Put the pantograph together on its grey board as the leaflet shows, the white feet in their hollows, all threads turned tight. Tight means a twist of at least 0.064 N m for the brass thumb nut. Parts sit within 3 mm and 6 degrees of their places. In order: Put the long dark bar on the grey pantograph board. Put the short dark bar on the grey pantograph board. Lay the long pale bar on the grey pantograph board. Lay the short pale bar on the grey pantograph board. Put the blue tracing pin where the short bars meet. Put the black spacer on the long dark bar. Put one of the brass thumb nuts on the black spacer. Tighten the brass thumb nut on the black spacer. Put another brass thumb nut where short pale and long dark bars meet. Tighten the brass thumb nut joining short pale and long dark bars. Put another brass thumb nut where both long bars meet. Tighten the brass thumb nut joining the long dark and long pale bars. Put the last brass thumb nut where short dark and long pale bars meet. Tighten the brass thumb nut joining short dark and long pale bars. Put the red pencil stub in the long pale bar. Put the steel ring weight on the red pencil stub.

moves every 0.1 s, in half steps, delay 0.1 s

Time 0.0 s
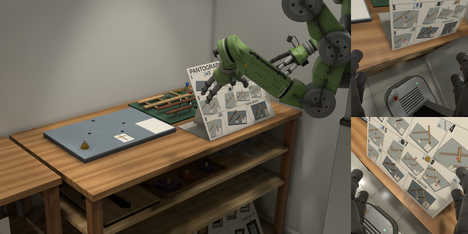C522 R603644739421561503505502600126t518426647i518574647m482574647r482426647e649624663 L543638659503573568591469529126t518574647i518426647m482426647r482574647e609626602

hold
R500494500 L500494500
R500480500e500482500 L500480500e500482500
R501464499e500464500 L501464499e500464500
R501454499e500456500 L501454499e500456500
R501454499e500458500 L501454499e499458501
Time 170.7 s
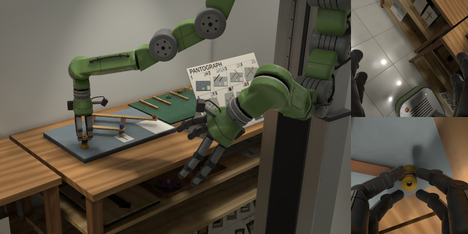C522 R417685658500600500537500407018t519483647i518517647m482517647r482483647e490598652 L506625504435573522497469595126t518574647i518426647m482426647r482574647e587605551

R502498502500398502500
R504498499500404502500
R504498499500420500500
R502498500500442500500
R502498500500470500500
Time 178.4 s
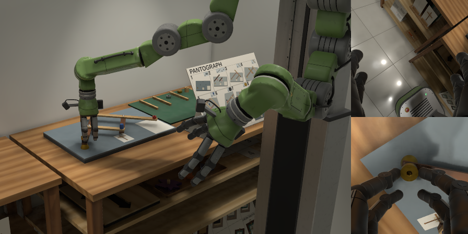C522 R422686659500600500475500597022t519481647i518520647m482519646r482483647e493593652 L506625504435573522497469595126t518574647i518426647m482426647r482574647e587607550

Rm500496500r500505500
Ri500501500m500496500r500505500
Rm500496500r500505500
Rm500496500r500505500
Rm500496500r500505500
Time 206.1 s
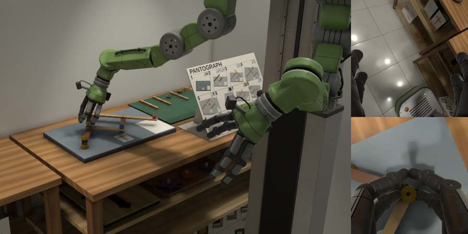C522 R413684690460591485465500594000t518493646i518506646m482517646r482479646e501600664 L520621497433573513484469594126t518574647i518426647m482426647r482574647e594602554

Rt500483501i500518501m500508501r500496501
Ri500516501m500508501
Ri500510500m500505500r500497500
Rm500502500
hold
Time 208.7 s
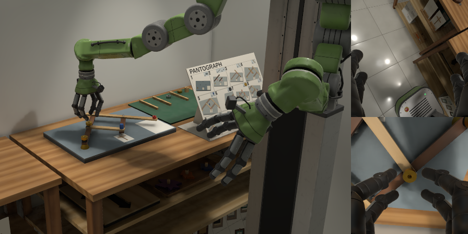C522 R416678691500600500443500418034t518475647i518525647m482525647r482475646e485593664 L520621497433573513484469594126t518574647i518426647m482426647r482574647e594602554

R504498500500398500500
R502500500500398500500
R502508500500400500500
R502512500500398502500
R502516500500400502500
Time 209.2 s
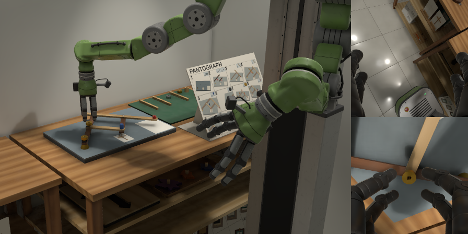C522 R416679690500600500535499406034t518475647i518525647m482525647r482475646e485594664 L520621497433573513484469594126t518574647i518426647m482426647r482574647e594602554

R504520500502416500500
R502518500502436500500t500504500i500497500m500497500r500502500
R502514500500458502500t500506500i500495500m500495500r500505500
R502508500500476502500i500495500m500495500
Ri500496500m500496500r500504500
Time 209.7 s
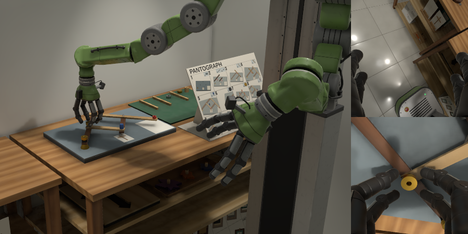C522 R416684690500600500583500445027t518479647i518522647m482522647r482478646e484596664 L519621497433573513484469594126t518574647i518426647m482426647r482574647e594602554

R502498500500498500500t500505498i500494498m500494498r500505498
Rt501500500i500499500m500499500r500502500
Rt500499500
R504500500r500499501
R504502500t500499500
R502502500t500503500i500498500m500497500r500502500
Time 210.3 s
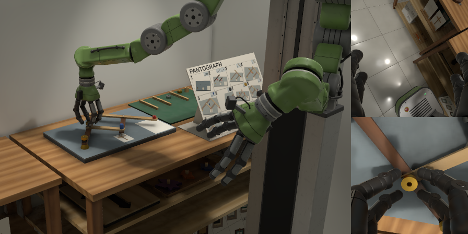C522 R416684691500600500585500447022t518481647i518519646m482519647r482481646e484596664 L520621497433573513484469594126t518574647i518426647m482426647r482574647e594602554

R502500500t500505500i500495500m500495500r500504500
hold
Rt500505500i500495500m500495500r500504500
Rt500505500i500495500m500495500r500504500
Rt500505500i500495500m500495500r500504500
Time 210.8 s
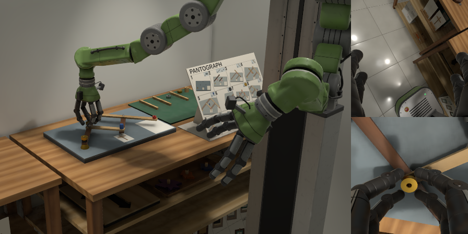C522 R416685691500600500585500447012t518486647i518514647m482514647r482485646e484596664 L520621497433573513484469594126t518574647i518426647m482426647r482574647e594602554

Rt500505500i500495500m500495500r500505500
Rt500505500i500495500m500495500r500505500
Rt500505500i500495500m500495500r500505500
Ri500495500m500495500r500505500
Rr500505500
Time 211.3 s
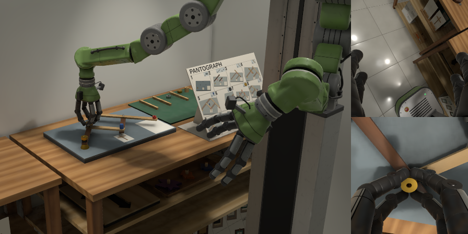C522 R416685691500600500585500447000t518493647i518508647m482508647r482491647e484596664 L520621497433573513484469594126t518574647i518426647m482426647r482574647e594602554

Rt500510495i500486493m500486493r500513494
Rt500517491i500476487m500476487r500522488
Rt500520489i500473484m500474484r500525485
R502498500500504500500i500473484m500474484r500525485
R502498500500522500500
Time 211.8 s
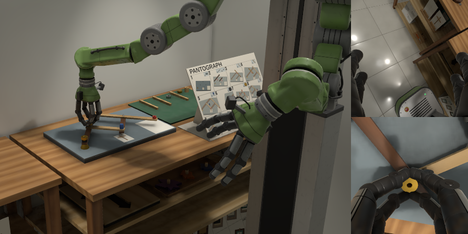C522 R416685691500600500584500446000t518495646i518506647m482505646r482494646e484596664 L520621497433573513484469594126t518574647i518426647m482426647r482574647e594602554

R502498500500548502500
R502498500500576502500
R504498500500598500500t500520489i500472483m500473483r500526484
R504496500500608500500t500522487i500469480m500470480r500529481
R502498500500608500500t500524485i500466477m500467477r500532478e498498500
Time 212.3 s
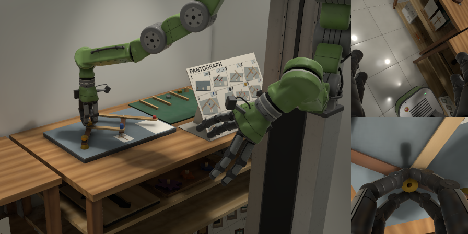C522 R416685691500600500535500406000t518496646i518506647m482505646r482494646e484595664 L520621497433573513484469594126t518574647i518426647m482426647r482574647e594602554

R502498500500608500500t500525484i500464475m500465476r500533477
R502496500500610500500
R502496500500610500500r500533477
R502496500500610502500m500466476
R502498500500610502500
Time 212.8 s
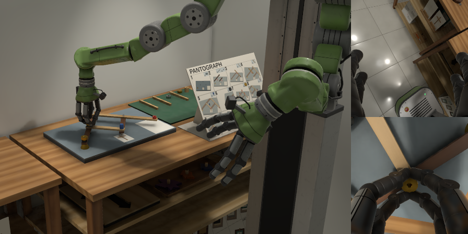C522 R416685690500600500437501422000t519496646i518505647m482504646r482495646e483593664 L520621497433573513484469594126t518574647i518426647m482426647r482574647e594602554

R504498500498610500500
R504496500498608500500
R502496500500608500500
R502498500500610500500e498494500
R502498500500610500500
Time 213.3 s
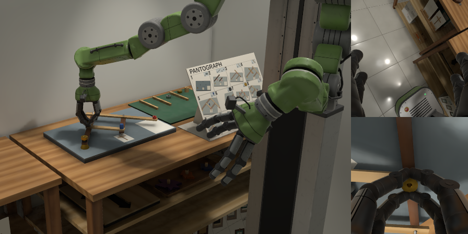C522 R416685690500600500401500515000t519496646i518505647m482504646r482495646e482591665 L520621497433573513484469594126t518574647i518426647m482426647r482574647e594602554

R504498500500608500500
R502496500500608500500
R502496500500610500500
R504496500500610500500e504506498 Le500498500
R504496500502608500500
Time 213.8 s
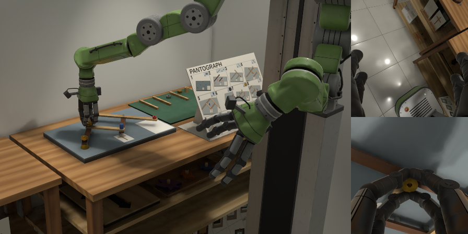C522 R416685690500600499462501593000t519496646i518505647m482504646r482495646e480588665 L519621497433573513484469594126t518574647i518426647m482426647r482574647e594603554

R504498500502608500500
R502498500500610500500
R504498500500606500500
R502496500500586502500
R502496500500562502500t500524485i500465476r500533478
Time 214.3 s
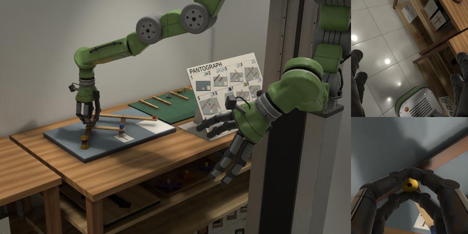C522 R416685691500600500557500582000t519496646i518505647m482504646r482495646e480587666 L520621497433573513484469594126t518574647i518426647m482426647r482574647e594602554

R504498500500534500500t500516490i500475484m500476484r500524485
Rt500500497i500495495m500496496r500505496
Rt500489500i500510499m500511500r500490500
R502496500t500488501i500512501m500512501r500489501
hold
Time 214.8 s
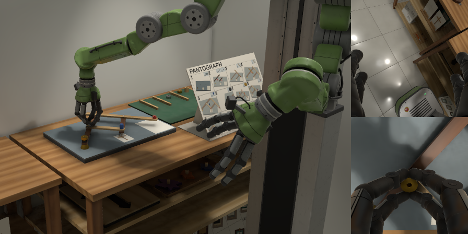C522 R416685691500600500574500568002t519490645i518508645m482508645r482491645e480586666 L520621497433573513484469594126t518574647i518426647m482426647r482574647e594602554

hold
hold
R502498500500498500500
R502496500500486500500r500499500
R502496500500466500500
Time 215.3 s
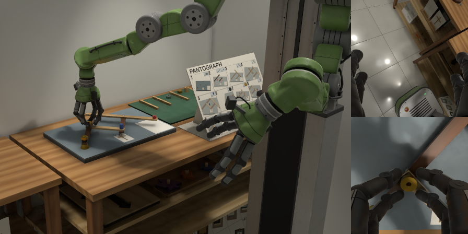C522 R416685691500600500572500569018t519483647i518517647m482517647r482484647e480586666 L520621497433573513484469594126t518574647i518426647m482426647r482574647e594602554

R502496500500436500500
R502498500500412500500
R504498500500402500500
R504498500500398500500
R502498500500398500500
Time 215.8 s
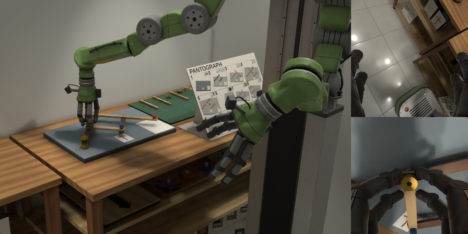C522 R416685691500600500508500600018t519483647i518517647m482517647r482483647e480588665 L520621497433573513484469594126t518574647i518426647m482426647r482574647e594602554

R504498500500398500500
R502498500500398500500
R504498500500398500500
R502496500498398500500
R502498500498400500500
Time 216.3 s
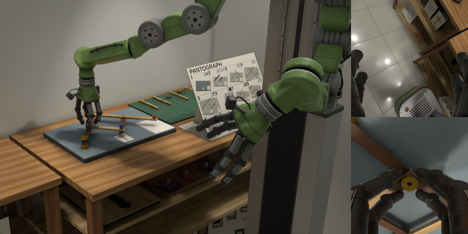C522 R416685690500600500422500563018t519483647i518517647m482517647r482483647e482590665 L520621497433573513484469594126t518574647i518426647m482426647r482574647e594602554

R502498500500398502500
R504498500500398500500
R504498500500398500500
R502496500500398500500
R502498500500400500500
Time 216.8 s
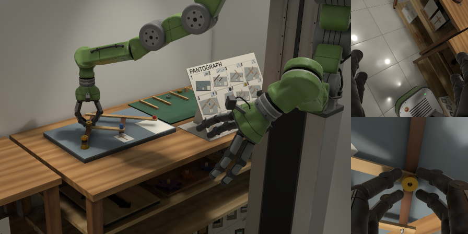C522 R416685690500600500404500472018t519483647i518517647m482517647r482483647e483592665 L520621497433573513484469594126t518574647i518426647m482426647r482574647e594602554

R500498500500398500500
R504498500500398500500
R504498500500398500500
R504498500500398500500
R502498500500398502500
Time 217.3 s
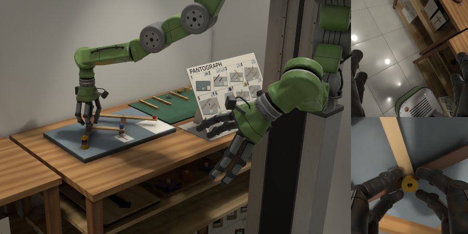C522 R416685690500600500469500405018t519483647i518517647m482517647r482483647e483594664 L520621497433573513484469594126t518574647i518426647m482426647r482574647e594602554

R502498500500398502500
R502498500500400500500
R502496500500398500500
R502498500500402500500
R502498500500420500500
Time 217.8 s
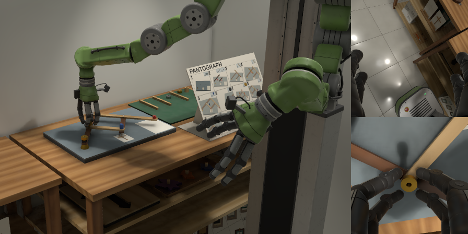C522 R416685690500600500560499420018t519483647i518517647m482517647r482483647e484596664 L520621497433573513484469594126t518574647i518426647m482426647r482574647e594602554

R502496500500442502500
R504498500500470502500
hold
R502498500502498500500
hold
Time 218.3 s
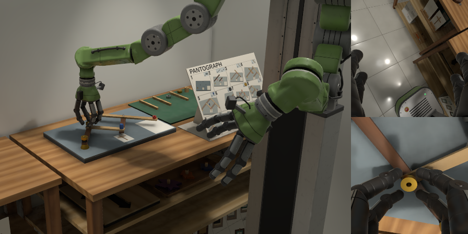C522 R416685690500600500585500447018t519483647i518517647m482517647r482483647e484597664 L520621497433573513484469594126t518574647i518426647m482426647r482574647e594602554

hold
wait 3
R502498502t500503500i500496500m500497500r500503500
Rt500506500i500494500m500495500r500505500
R502498500m500494500
Rt500506500i500494500m500494500r500505500
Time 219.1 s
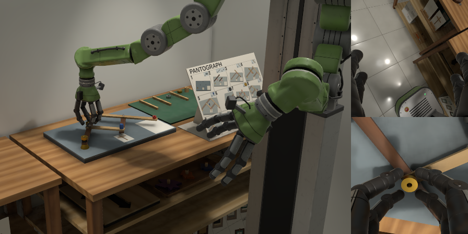C522 R416685691500600500585500447013t519486647i518515647m482515647r482485647e484596664 L520621497433573513484469594126t518574647i518426647m482426647r482574647e594602554

Rt500505500i500494500m500494500r500505500
R502498500t500505500i500494500m500494500r500505500
R502498500500504500500t500505500i500494500m500494500r500505500
R502498500500524500500r500505500
R502498500500548500500t500506497i500491496m500491496r500508497
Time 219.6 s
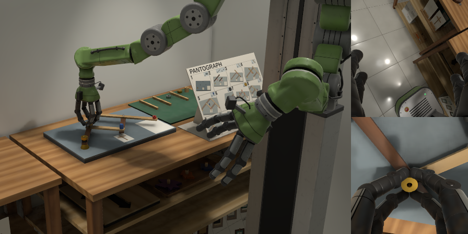C522 R416685691500600500584500446000t519493647i518507647m482507647r482492647e484596664 L520621497433573513484469594126t518574647i518426647m482426647r482574647e594602554

R502498500500576500500t500512494i500483491m500483491r500515492
R502498500500598502500t500516492i500478488m500478488r500520489
R504498500500606502500t500523487i500468479m500468479r500531481
R504496500498608500500t500525485i500465476m500465476r500533478
R502496500498610500500t500526484i500464474m500464475r500534476
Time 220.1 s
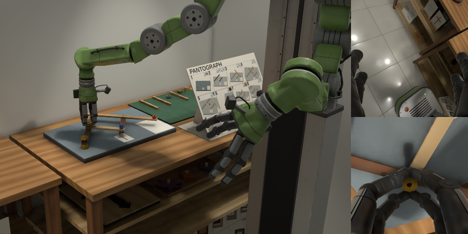C522 R416685691500600501525501403000t519495646i518505647m482505647r482495646e484595664 L519621497433573513484469594126t518574647i518426647m482426647r482574647e594602554

R502498500500610500500r500534477
R502498500500608500500t499525484i500464475m500465475r500533477
R502496500500608500500t499524485i500465476m500466476r500533478
R504496500500610500500
R504496500500610500500i500464475m500465476
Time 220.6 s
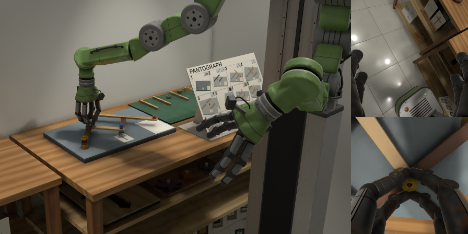C522 R416685690500600500430500429000t519496646i518505647m482504646r482495646e482592665 L520621497433573513484469594126t518574647i518426647m482426647r482574647e594602554

R504498500500608500500
R502498500500608502500
R502498500500610502500m500466476
R502496500500610500500e496492502
R502496500500610500500e500504500
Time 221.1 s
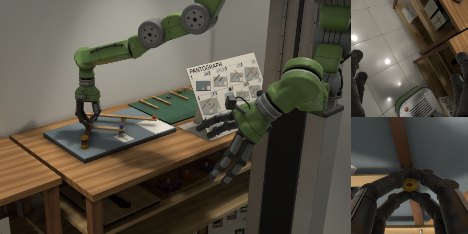C522 R416685690500600500403500524000t519496646i518505647m482504646r482495646e482590665 L520621497433573513484469594126t518574647i518426647m482426647r482574647e594602554

R502498500500608500500
R504498500500608500500e498496500
R502496500500610500500e500498500
R504498500500610502500e502506500
R502496500500610502500e502502500
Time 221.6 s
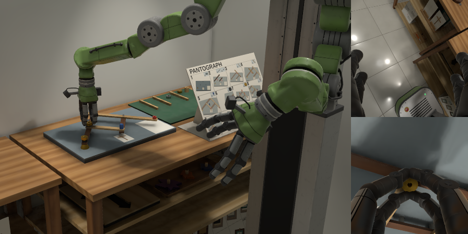C522 R416685690500600500471500596000t519496646i518505647m482504646r482495646e481590665 L519621497433573513484469594126t518574647i518426647m482426647r482574647e594603554

R502496500500610500500
R502496500500604500500e500504500 Le500498500
R502498500500586500500
R504498500500562500500t500524485i500465476
R502496500500534500500t500516490i500474484m500476484r500523485
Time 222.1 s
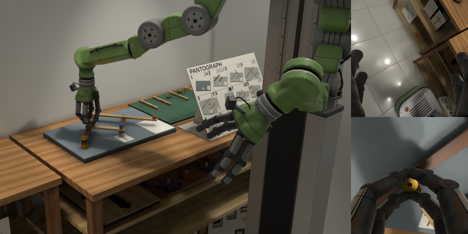C522 R416685690500600500562500578000t519496646i518505647m482504646r482495646e481590665 L520621497433573513484469594126t518574647i518426647m482426647r482574647e594602554

R504498500t500500497i500495495m500496495r500504496
Rt500489500i500510499m500511500r500490500
Rt500488501i500512500m500512501r500489501
hold
hold
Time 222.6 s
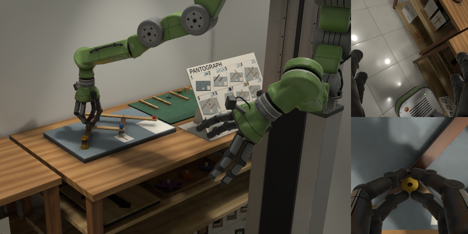C522 R416685691500600500573500568007t519487646i518511645m482511646r482489645e481590665 L520621497433573513484469594126t518574647i518426647m482426647r482574647e594602554

hold
R502498500500498500500m500501500
R502496500500484500500
R502496500500466502500
R504496500500436502500
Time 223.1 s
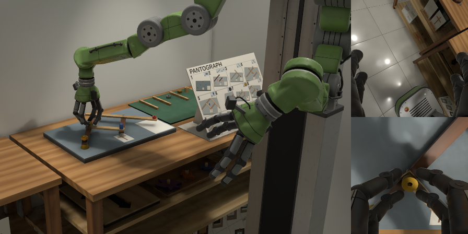C522 R416685691500600500570500572018t519483647i518517646m482517647r482484646e481589665 L520621497433573513484469594126t518574647i518426647m482426647r482574647e594602554

R504496500500412500500
R502498500500402500500
R502498500500398500500
R502498500500398500500
R502498500500398500500
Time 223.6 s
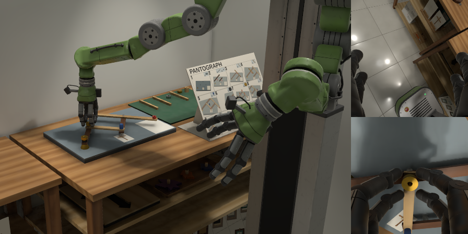C522 R416685691500600500498500600018t519483647i518517646m482517647r482484646e482592665 L520621497433573513484469594126t518574647i518426647m482426647r482574647e594602554

R504498500500398500500
R502496500500398500500
R502498500500400500500
R502498500500398500500
R504498500500398500500
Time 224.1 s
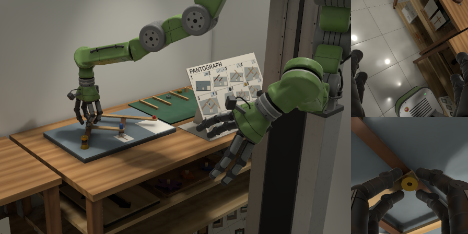C522 R416685690500600500416500555018t519483647i518517646m482517647r482484646e483594664 L520621497433573513484469594126t518574647i518426647m482426647r482574647e594602554

R502498500500398500500
R502498500500400500500
R502496500500398500500
R504500500500398500500
R502498500500398500500
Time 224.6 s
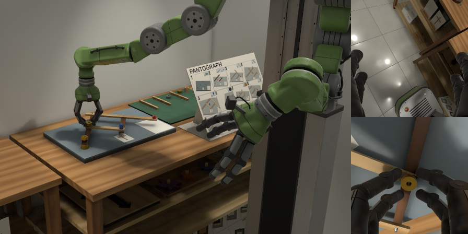C522 R416685691500600500407500462018t519483647i518517646m482517647r482484646e484595664 L520621497433573513484469594126t518574647i518426647m482426647r482574647e594602554

R502498500500400500500
R504498500500398500500
R504498500500398500500
R502498500500398500500
R502498500500398500500
